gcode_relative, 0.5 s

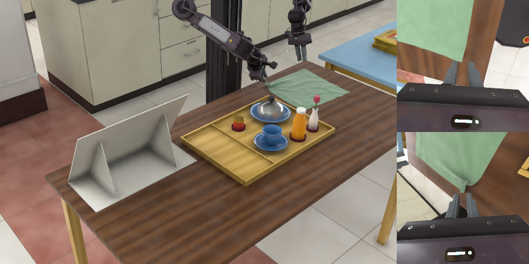R 256 -103 62, -13 61 -78, 36 -71 -61, 14. L 232 194 55, 29 -1 -96, -96 2 -29, 22. Base. Camera 1528 -1578 1062, -63 54 -56, 65 76 -1

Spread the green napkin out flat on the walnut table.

T1 G91 G1 X-2.3 Y16.3 Z4.2 A-14.6 B-9.0 C27.7 S38.9
T2 G91 G1 X10.1 Y-0.8 Z6.8 A0.4 B8.0 C-0.1 S38.7
